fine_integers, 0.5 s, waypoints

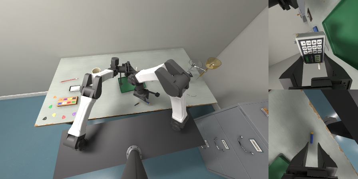R 286 -164 57, -15 -15 -98, -72 69 0, 30. L 518 -113 111, -6 -98 -18, 30 15 -94, 65. Camera 20 -12 729, 49 -9 -87, -18 -98 0
28640,-16444,5675,11506,-27067,1217,3036,51810,-11323,11124,4121,22661,-19115,6453

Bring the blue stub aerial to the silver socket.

28636,-16335,4652,11506,-27066,1217,3038,53440,-12549,11258,2124,22528,-20820,5454
